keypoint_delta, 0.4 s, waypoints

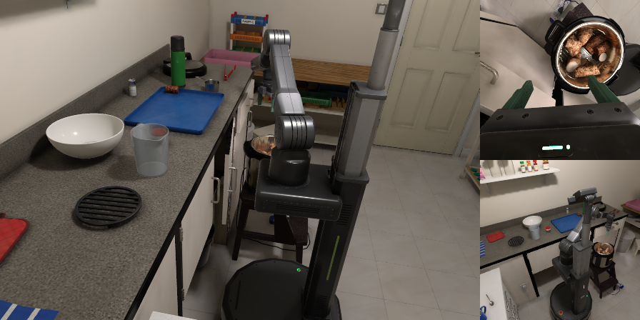R 184 707 1811, 0 100 0, 58 0 -82, 100. Base. Camera 1640, 3 50 86, 100 -6 0

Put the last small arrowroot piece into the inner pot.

R480470490504500497496500503 B500500500
